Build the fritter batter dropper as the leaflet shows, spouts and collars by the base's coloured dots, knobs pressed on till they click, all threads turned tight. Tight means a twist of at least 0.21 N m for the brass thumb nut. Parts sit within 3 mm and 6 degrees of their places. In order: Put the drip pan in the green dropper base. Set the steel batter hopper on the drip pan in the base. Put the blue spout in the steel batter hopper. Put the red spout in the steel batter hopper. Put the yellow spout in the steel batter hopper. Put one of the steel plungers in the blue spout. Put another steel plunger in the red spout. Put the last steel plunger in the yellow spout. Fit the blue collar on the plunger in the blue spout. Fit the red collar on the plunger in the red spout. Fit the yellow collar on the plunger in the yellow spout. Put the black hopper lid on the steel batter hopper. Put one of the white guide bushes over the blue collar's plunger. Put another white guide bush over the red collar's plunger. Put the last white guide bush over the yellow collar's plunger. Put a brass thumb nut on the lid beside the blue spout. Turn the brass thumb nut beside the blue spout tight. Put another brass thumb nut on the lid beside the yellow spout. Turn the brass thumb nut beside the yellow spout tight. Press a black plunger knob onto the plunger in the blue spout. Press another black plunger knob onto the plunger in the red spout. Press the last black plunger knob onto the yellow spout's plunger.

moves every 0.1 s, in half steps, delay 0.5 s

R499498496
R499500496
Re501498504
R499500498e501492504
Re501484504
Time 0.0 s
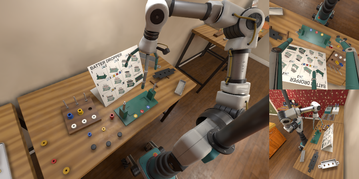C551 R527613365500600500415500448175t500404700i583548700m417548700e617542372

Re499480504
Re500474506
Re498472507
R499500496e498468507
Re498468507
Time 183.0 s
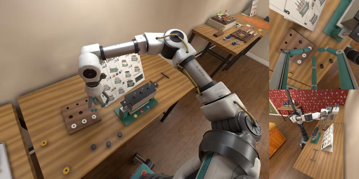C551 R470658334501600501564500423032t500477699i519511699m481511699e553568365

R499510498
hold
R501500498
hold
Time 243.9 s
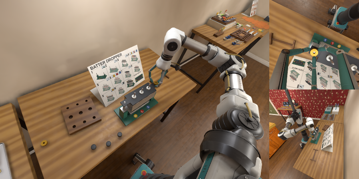C551 R557646380500600499423500436037t500475699i521512699m479512699e644590371

R501498496502362499500
R499496496501362502500
R499496496500362500500
R499498498500362500500
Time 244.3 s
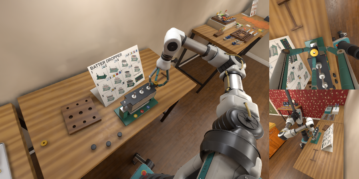C551 R557646380500600499499499400040t500474699i523513699m477513699e644591371

R501498496500362500500
R501498496500362500500
R501496496500362500500
R499498498502360499500
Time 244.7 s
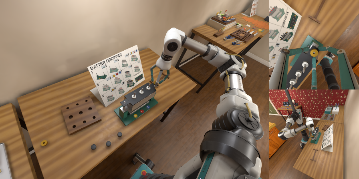C551 R558646380500600500576500435041t500473699i523513699m477513699e644590371

R499498498502360499500e508494498
R499498496500362500500
R499496496500362500500
R499498496500362500500
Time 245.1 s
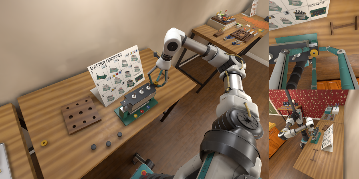C551 R558646380500600499599500516041t500473699i523513699m477513699e644591371

R499498498500362500500
R501496496500362500500
R501496496500362500500
R501498496500362500500
